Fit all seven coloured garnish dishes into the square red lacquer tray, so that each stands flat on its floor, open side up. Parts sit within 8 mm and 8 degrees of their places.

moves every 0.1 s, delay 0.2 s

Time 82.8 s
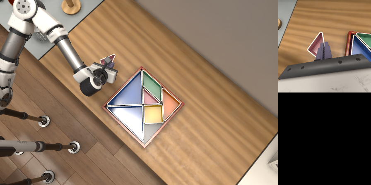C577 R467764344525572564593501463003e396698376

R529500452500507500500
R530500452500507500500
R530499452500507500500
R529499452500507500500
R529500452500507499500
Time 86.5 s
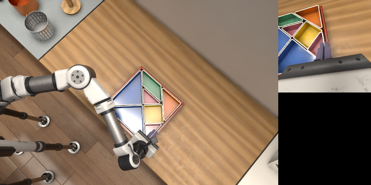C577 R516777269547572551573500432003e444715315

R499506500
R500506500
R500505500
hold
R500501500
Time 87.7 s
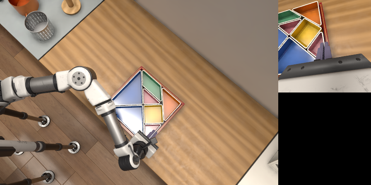C577 R516781269547572551574500432003e444717314

hold
R500497500
R500491500
R500482500
R499473500
R496466498500500500509
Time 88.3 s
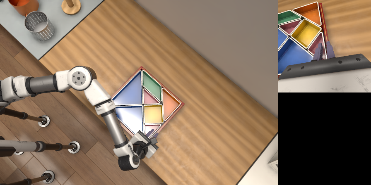C577 R516779269547572551574500432015e444716315

R491460494
R485459491500500500522
R480460488
R478464487500500500509
R481470488
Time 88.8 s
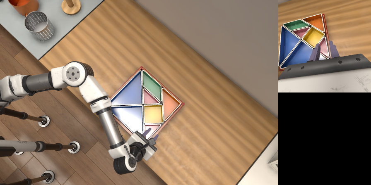C577 R513762267547572551573500432037e442707315

R485477491500500500504
R489484493
R493490496
hold
R499499500
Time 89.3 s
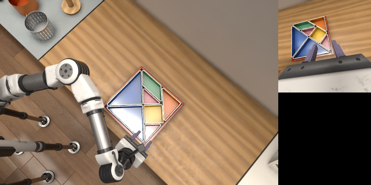C577 R504747261547572551573500432050e440699314

hold
hold
hold
hold
hold
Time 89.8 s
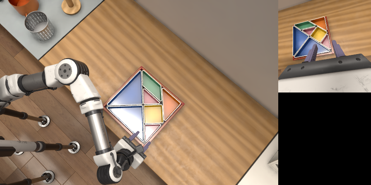C577 R503746261547572551573500432050e440698314

hold
hold
hold
hold
hold
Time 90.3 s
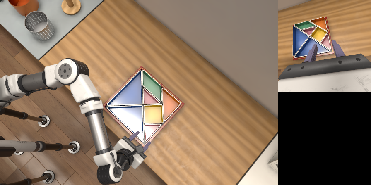C577 R503746261547572551573500432050e440699314

done
